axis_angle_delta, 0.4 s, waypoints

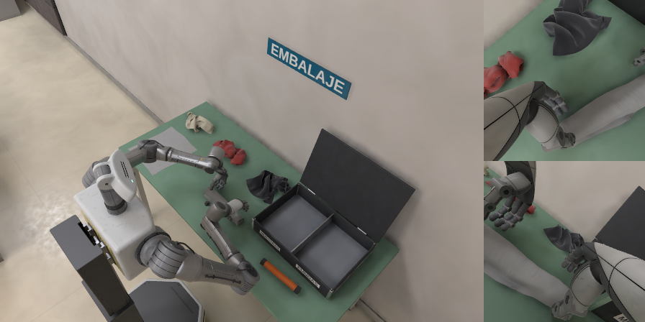R 584 -47 46, 18 1 -98, 98 2 18, 73, tips 11 7 134, 25 96 135, 7 95 135, -12 96 132. L 611 147 53, -56 -2 -83, -83 -4 56, 44, tips 14 -21 134, 25 -81 135, 6 -81 135, -12 -82 132. Base. Camera -128 -791 1603, 47 47 -75, 73 -69 2

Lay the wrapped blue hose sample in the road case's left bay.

right position: -0.2 1.9 3.4; rotation: 0.00 0.99 -0.17 4.8; gripper: 7.5; thumb: 0.0 -0.1 0.0; index: 0.0 0.0 0.0; middle: 0.0 0.0 0.0; ring: 0.0 0.1 0.0
left position: 0.2 3.8 6.5; rotation: 0.05 -1.00 0.03 14.0; gripper: 5.9; thumb: -0.1 0.8 0.0; index: 0.0 -0.8 0.0; middle: 0.0 -0.8 0.0; ring: 0.0 -0.7 0.0
base: 0.0 0.0 0.0
